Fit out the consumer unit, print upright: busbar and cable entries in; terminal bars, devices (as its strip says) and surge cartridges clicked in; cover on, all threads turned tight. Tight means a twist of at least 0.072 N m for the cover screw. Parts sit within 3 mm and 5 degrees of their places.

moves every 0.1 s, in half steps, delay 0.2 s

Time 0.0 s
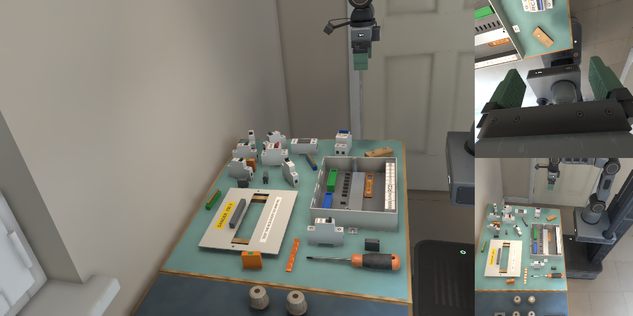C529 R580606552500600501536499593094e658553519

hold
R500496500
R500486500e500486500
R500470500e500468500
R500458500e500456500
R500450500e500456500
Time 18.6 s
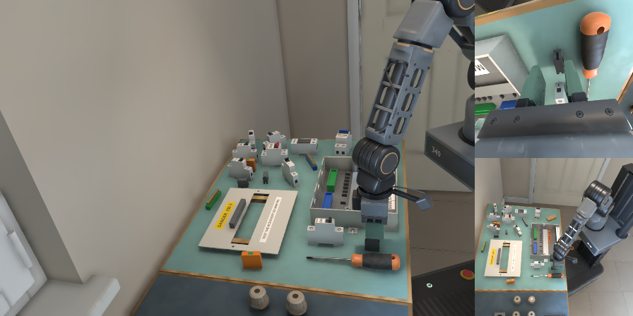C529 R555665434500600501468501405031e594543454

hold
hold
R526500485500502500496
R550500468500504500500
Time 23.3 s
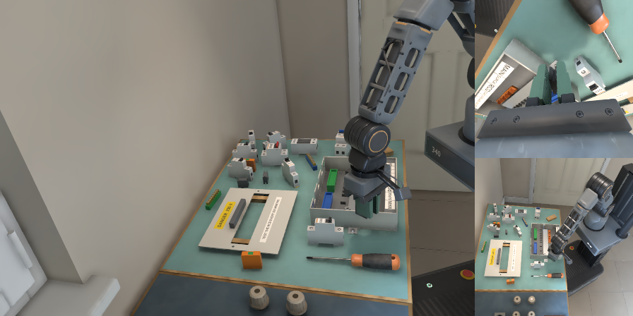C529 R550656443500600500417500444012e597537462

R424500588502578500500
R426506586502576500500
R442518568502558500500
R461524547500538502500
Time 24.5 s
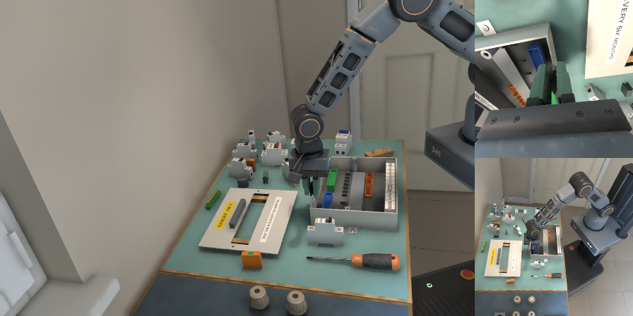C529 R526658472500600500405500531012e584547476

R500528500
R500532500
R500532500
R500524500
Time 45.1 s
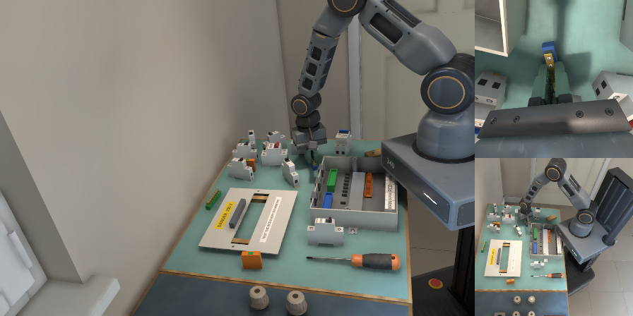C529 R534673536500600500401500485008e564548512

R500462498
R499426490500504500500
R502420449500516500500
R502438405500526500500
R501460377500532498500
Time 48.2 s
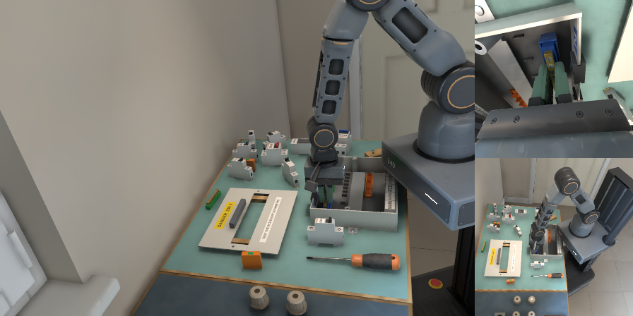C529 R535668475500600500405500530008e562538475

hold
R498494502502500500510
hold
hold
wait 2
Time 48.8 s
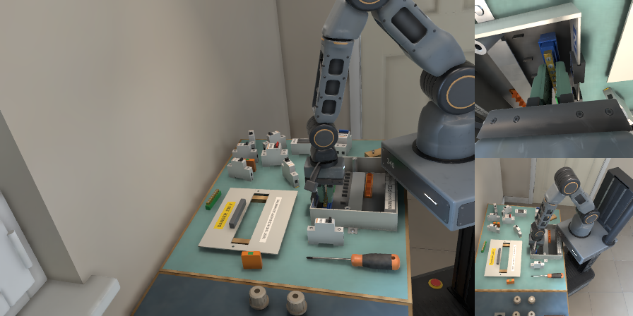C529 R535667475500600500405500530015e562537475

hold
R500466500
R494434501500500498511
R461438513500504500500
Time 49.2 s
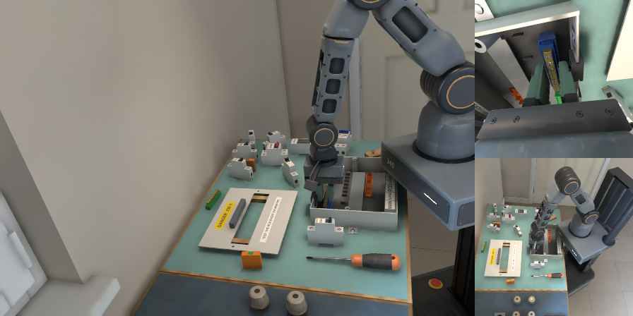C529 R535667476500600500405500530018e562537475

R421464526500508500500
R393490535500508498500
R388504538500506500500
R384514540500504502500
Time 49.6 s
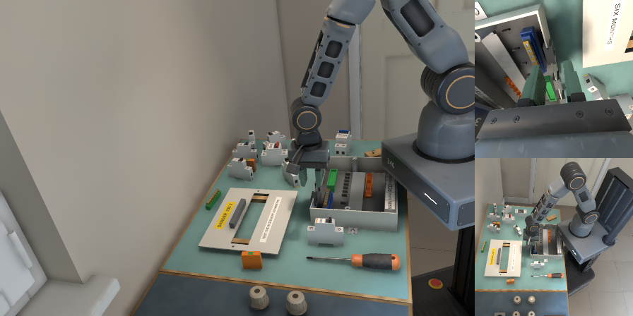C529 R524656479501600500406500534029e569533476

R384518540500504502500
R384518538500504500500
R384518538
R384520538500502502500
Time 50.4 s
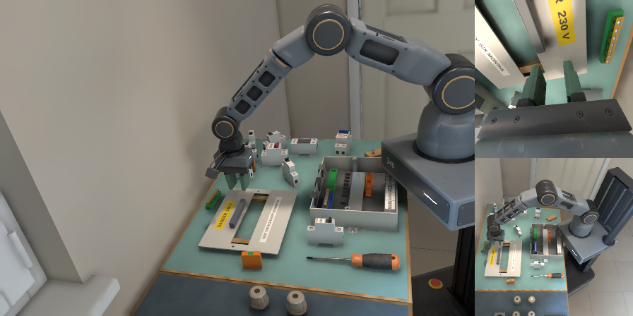C529 R475662496501600500408501538029e543560485

R430516525
R459510513
R482504504
hold
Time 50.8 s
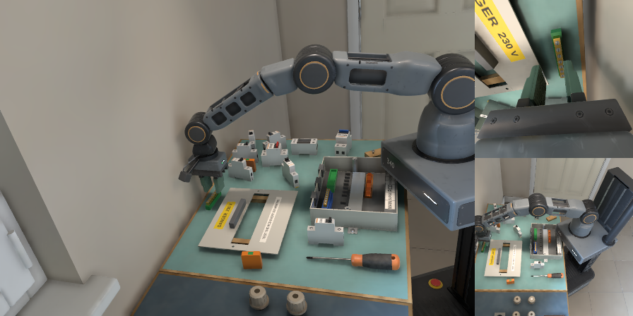C529 R458666502501600500408501539029e535582488

hold
R498526498
R496548499
R498542498
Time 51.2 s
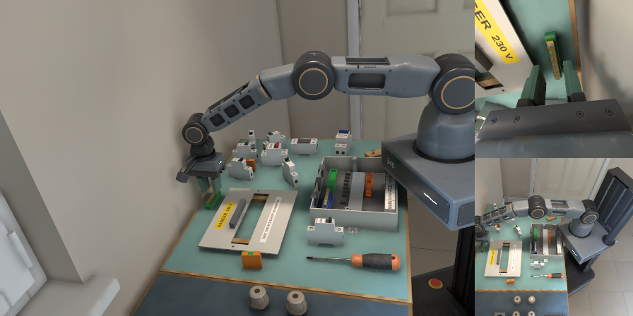C529 R456666503500600500408500539029e534586488

hold
hold
R500500500500502500471
hold
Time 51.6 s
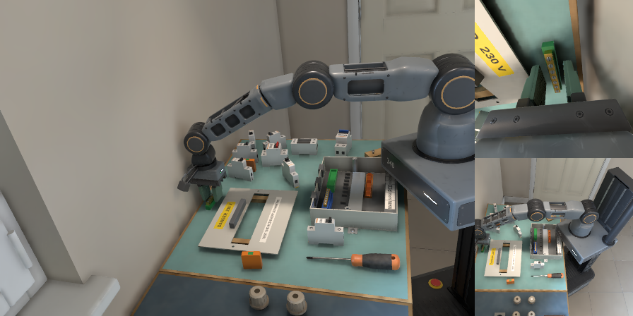C529 R456673502500600500408500539029e533592488

hold
hold
hold
hold
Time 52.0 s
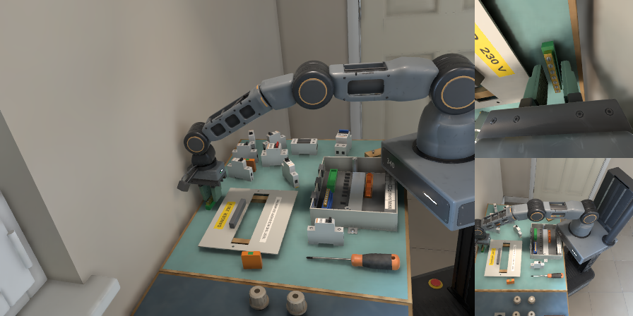C529 R456673502500600500408500540019e533592488

hold
hold
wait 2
R514470502500498500500
R532444502
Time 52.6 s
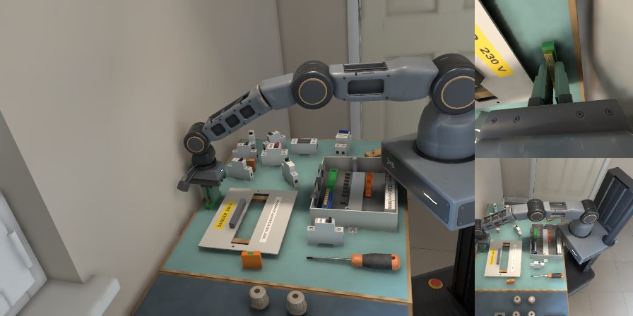C529 R456673502500600500408500540008e533592488

R561436503498496502500
R587454501498494500500
R605464503500492498500
R617468504502492498500
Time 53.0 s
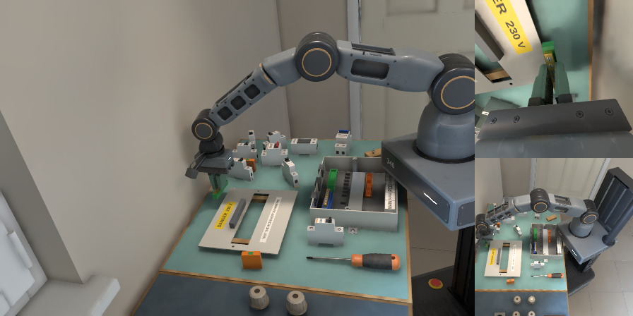C529 R465663503499600500407499538008e537575488

R625472503500494498500
R627478503500494498500
R629482502500494498500
R629486504500494498500
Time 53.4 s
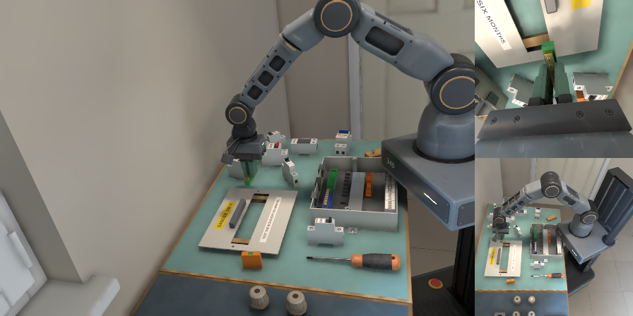C529 R490656503499600500406499533008e549552488

R629490504
R627496505500498498500
R627504503
R625510503
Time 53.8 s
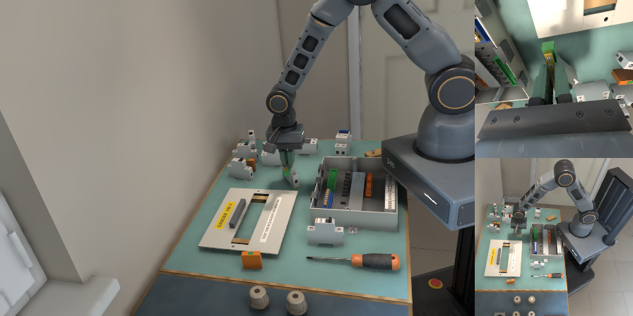C529 R518654504499600500404500530008e564537488

R603522503500502498500
R569536502
R534532502500502498500
R512516501
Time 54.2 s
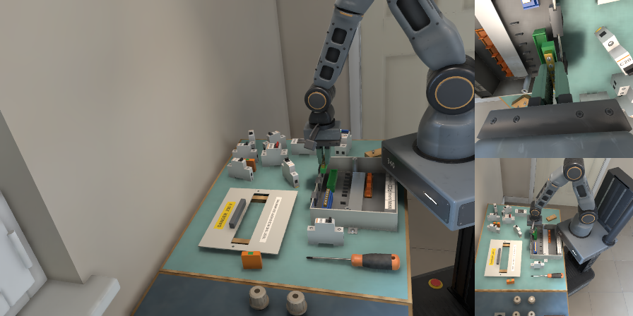C529 R541657504500600499405500530008e575531489

hold
hold
hold
hold
R500520500502500500500
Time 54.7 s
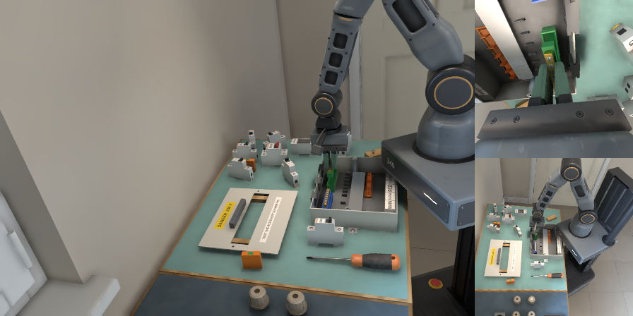C529 R544660504501600499405501531008e573532491

R502540500
R502538500
R500524500
R500516500
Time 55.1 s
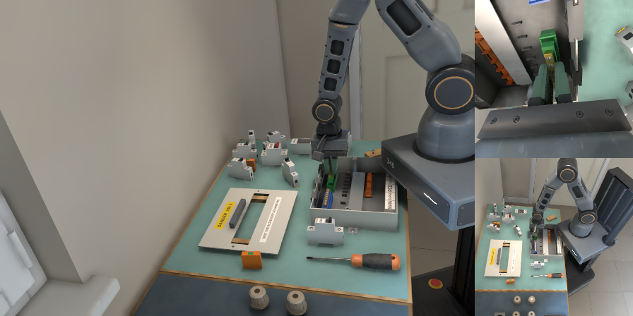C529 R544666504501600500405501531008e569535493

R498514500
R500518502
R500524502
hold
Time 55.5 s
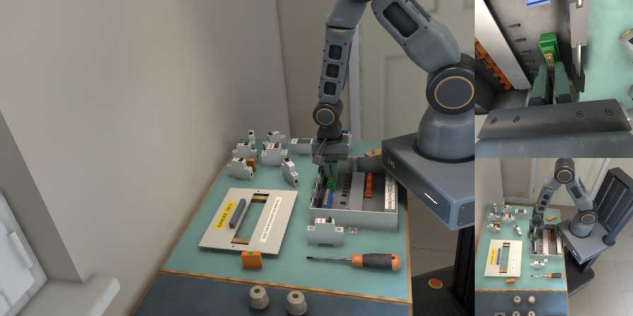C529 R545668504500600500405500531008e566537494

hold
R498510500
R498498500
R500496500
hold
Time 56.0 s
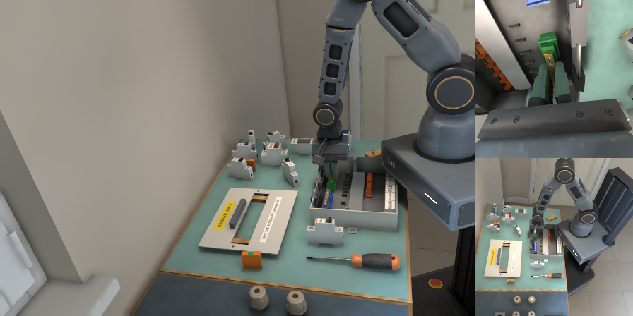C529 R545668504500600500405500531008e567537494

hold
R498496502500500500510
hold
hold
hold
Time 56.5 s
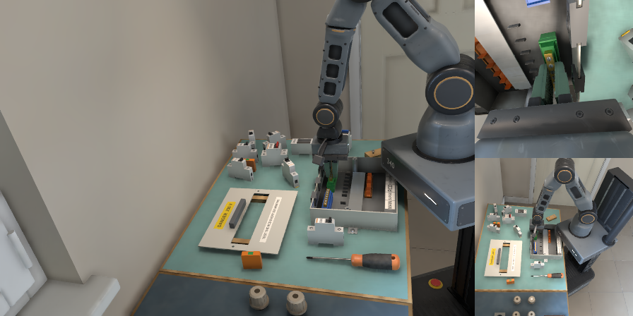C529 R545668504500600500405500531008e567537494

hold
hold
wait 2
R502466498
R496436502500500500540
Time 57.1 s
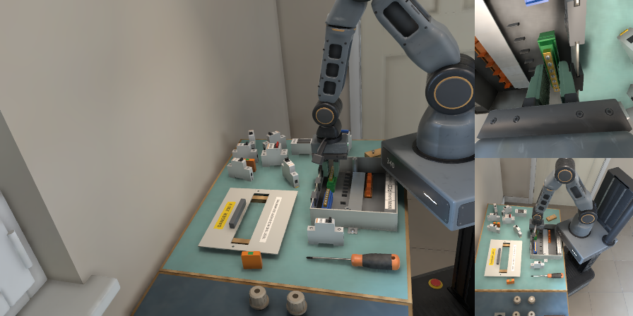C529 R544667504500600500405500531018e567536494

R470434522500502500540
R441450545500502500540
R417470565500502500540
R410484569
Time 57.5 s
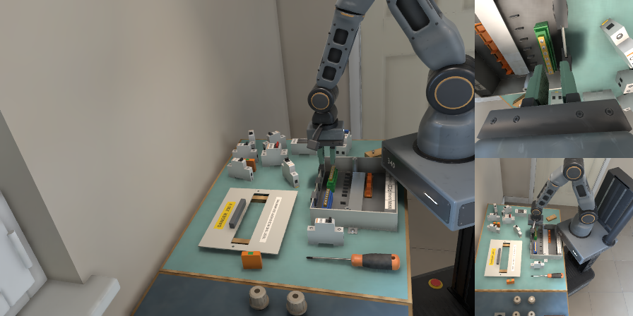C529 R540656507500600500405500531025e575531491

R406494572
R406498572500498500500
R406498574
R406500574500498500500
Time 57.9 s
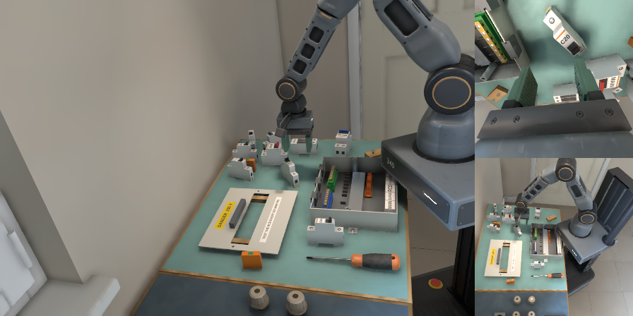C529 R521653522500600500405500532060e569536496

R406502572500496502500
R406502572500496502500
R408500572500496502500
R412502567
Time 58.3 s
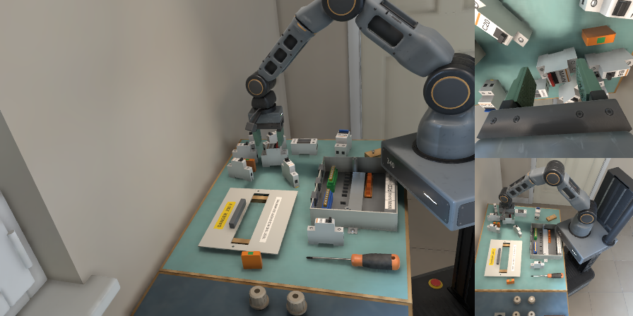C529 R501652538500600500404500529061e559547504

R426504555500498502500
R447504541500498502500
R470500522
hold
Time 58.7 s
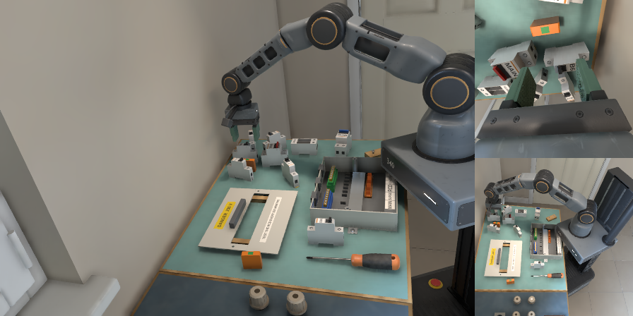C529 R484653551500600499404500528061e550564511

hold
hold
R498528502502498500500
R499552504
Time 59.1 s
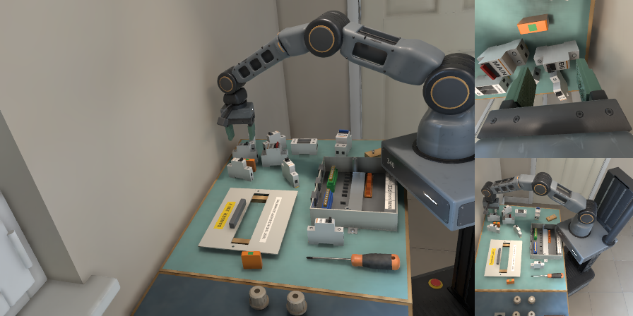C529 R482653553500600500404500527061e548569512

R499562504
R499550504502500500500
R498530502
hold
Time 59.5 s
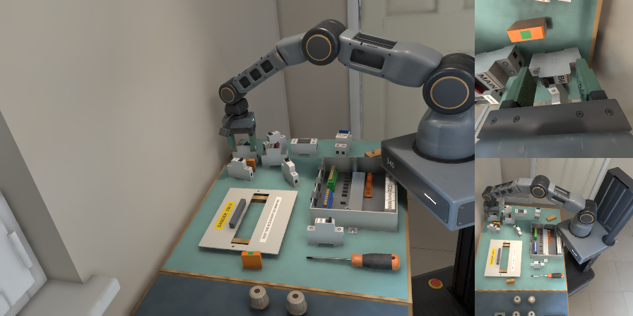C529 R482663554500600501404500526061e547575513

R500500500
R502500500500500500460
R500500500500500500460
R500500500500500500460
hold
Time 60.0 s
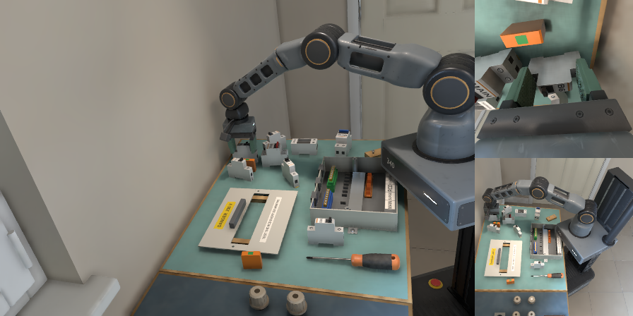C529 R482665554500600501404500526061e546577514

R500500500500500500460
R500500500500500500460
R500500500500500500490
R500500500500500500490
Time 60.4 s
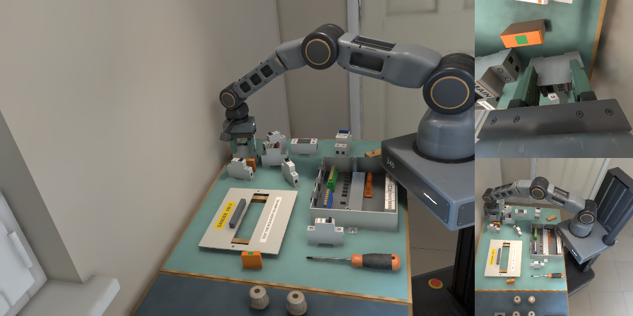C529 R482665554500600501404500526045e546577514

R500500500500500500490
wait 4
R500462500
R503424496
R526408479
R551420459500502500500
R575440440500504500500
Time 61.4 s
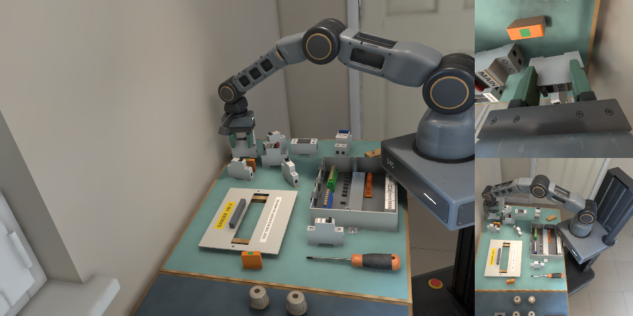C529 R482658554500600501404500526045e547572513

R592462426498506498500
R599476417498506498500
R601480417
R603480417500502498500
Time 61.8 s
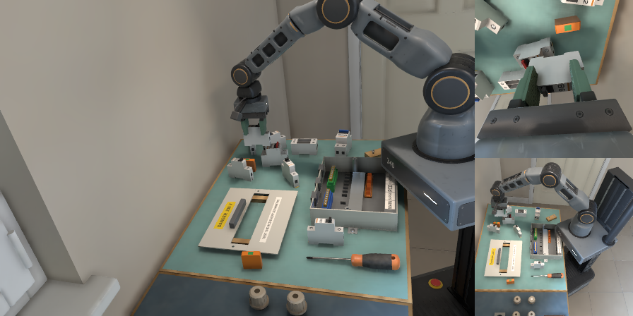C529 R496645542500600501404499529045e558549505

R601484419500504498500
R599488419
R601490419
R603492417
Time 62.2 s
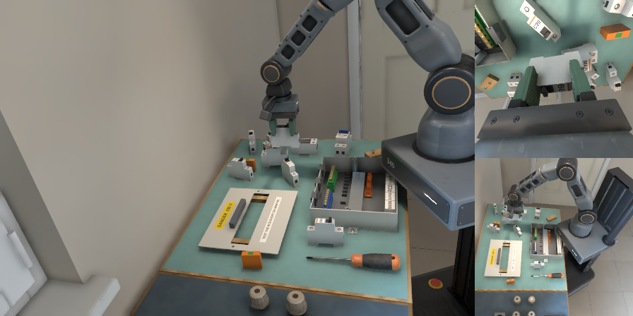C529 R517641525500600501405500531045e572533495

R597498422498498500500
R575510438
R551520459500498498500
R526516479
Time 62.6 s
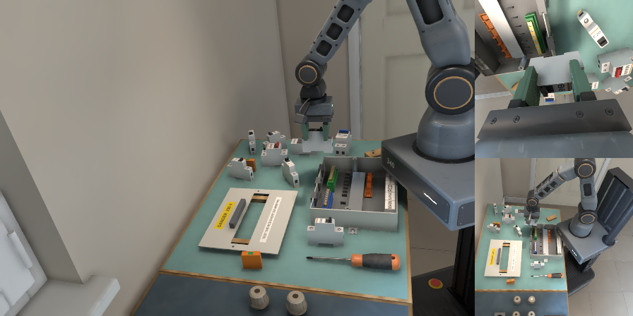C529 R538639507500600501405499531045e588524485

hold
hold
hold
R500500500 B499500500
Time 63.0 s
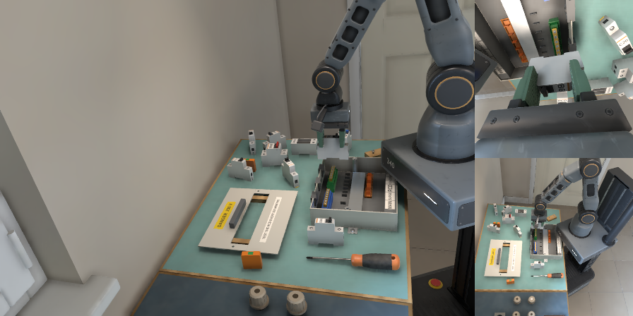C529 R545642502500600501405500531045e591523483

B490500500
B475500500
B462500500
B458500501
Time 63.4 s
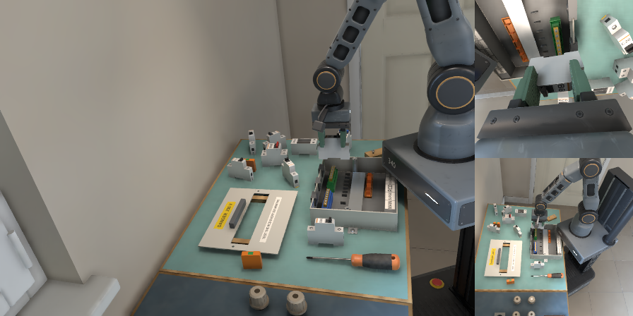C529 R547642502501600501405501531045e592523483

B464500501
B479500501
hold
hold
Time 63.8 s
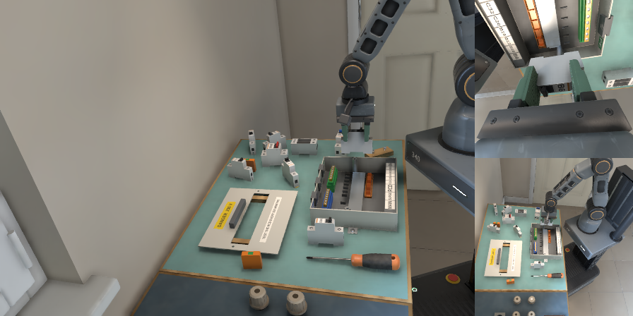C529 R564642505500600501405500530045e608523486

hold
hold
hold
hold
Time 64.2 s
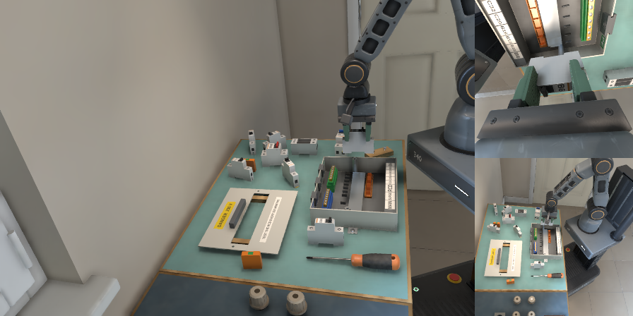C529 R564642505500600501405500530045e609523486

hold
R500502500
R500516500
R500532502
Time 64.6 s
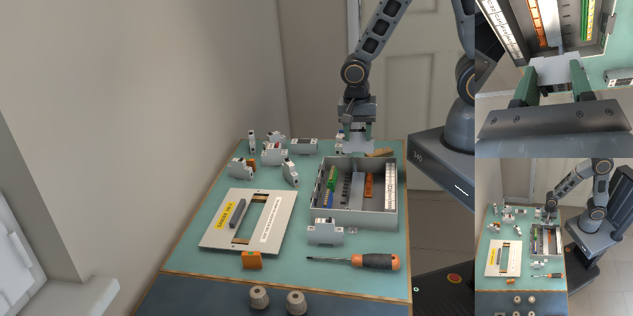C529 R564642505500600501405500530045e609523486

R502540502
R502540502
R502540502
R500540504
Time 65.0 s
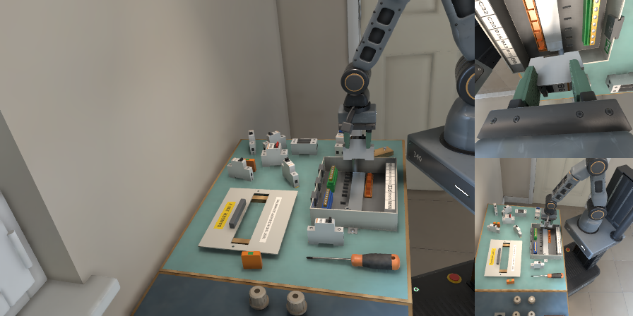C529 R564649506501600501405500530045e604525489

R500540504
R500540502
R500534500
R500528500
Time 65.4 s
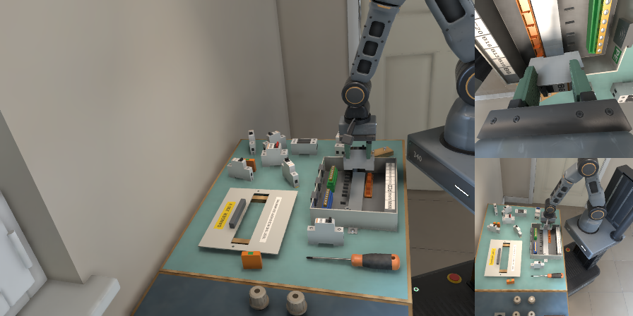C529 R564658506500600501405500530045e595529492

R500520500
R500516500
R500518502
R500522502500500500500
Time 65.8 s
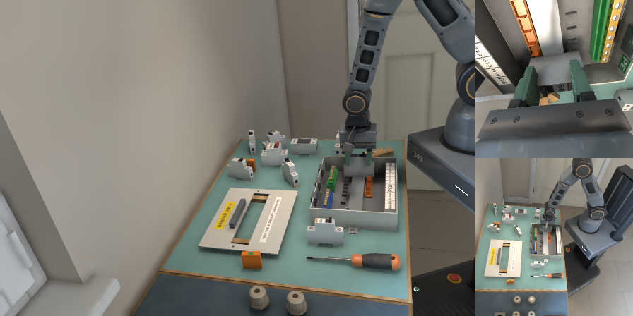C529 R564663506500600501405500530045e590533495

R500524502
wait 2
R500510502
R500498502
R500494502
hold
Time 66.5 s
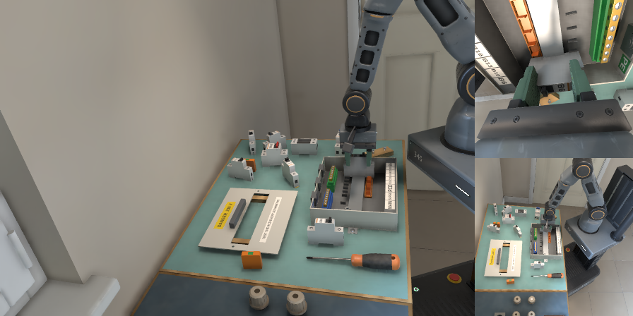C529 R564663506500600501405500530045e590533495

hold
R500496502500500500510
hold
hold
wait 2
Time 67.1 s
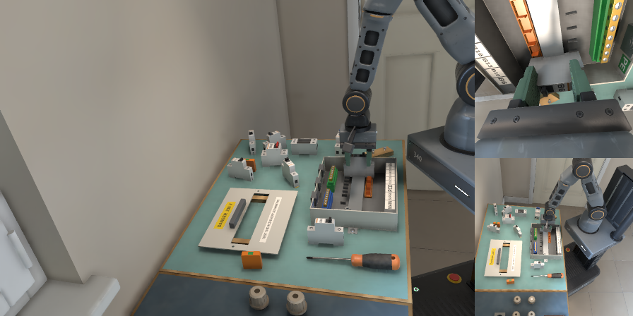C529 R564663506500600501405500530045e590533495

hold
hold
hold
R500464500
R496432502500504500507
